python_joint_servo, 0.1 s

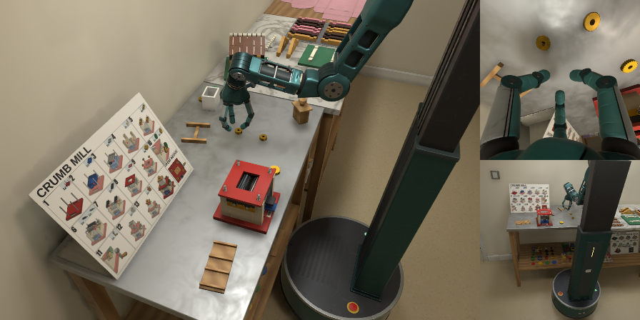R joints -15 14 90 -29 -88 -116, 483 76 944, -4 13 -99, -63 77 12, 38, tips 0 -28 153, 24 14 152, -23 14 152. Torso joints 837. Base. Camera 95 964 1700, 28 -67 -69, -92 -38 0
arm.servo_j([-0.268, 0.251, 1.575, -0.502, -1.534, -2.027])
arm.gripper.move(0.038)
arm.move_thumb(0.000, -0.028, 0.153)
arm.move_index(0.024, 0.014, 0.152)
arm.move_middle(-0.023, 0.014, 0.152)
torso.move(0.837)
base.move(0.000, 0.000, 0.000)

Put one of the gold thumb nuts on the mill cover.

arm.servo_j([-0.234, 0.229, 1.550, -0.560, -1.453, -2.049])
arm.gripper.move(0.039)
arm.move_index(0.024, 0.014, 0.153)
arm.move_middle(-0.024, 0.014, 0.153)
